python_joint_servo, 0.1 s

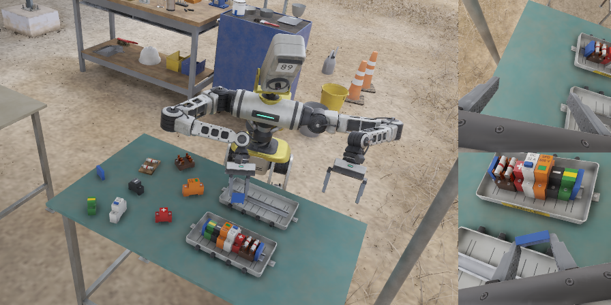R joints 93 28 -92 119 -123 80 80, 451 -25 90, 56 15 -82, 26 -96 0, 47. L joints 9 96 8 127 84 -65 -146, 431 338 187, 64 -9 -77, -14 -99 0, 110. Torso joints 354. Base. Camera 1573 79 1067, -81 -12 -58, -23 97 12
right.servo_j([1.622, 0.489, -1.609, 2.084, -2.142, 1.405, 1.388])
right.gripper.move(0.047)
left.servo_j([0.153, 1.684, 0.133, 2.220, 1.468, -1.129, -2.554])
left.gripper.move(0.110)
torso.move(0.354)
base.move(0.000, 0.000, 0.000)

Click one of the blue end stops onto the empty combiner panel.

right.servo_j([1.622, 0.467, -1.605, 2.076, -2.118, 1.318, 1.260])
right.gripper.move(0.037)
left.servo_j([0.153, 1.686, 0.135, 2.219, 1.471, -1.129, -2.555])
torso.move(0.353)
